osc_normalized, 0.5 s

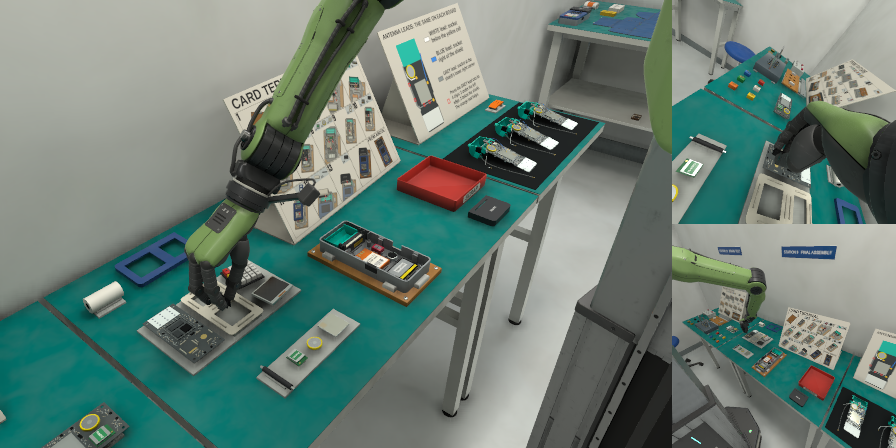R 280 -478 921, 8 1 -100, 99 11 8, 3, tips 15 37 124, 24 55 126, 7 55 125, -10 43 56. Base. Camera 514 66 1443, -52 -64 -57, -78 63 0

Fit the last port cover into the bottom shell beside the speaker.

[-0.019, 0.000, 0.006, 0.001, -0.004, 0.000, 1.00, 0.000, 0.000, 0.000, 0.000, 0.000, 0.000, 0.000, 0.000, 0.000, 0.000, 0.000, 0.000, -0.628, -0.008, 0.049]
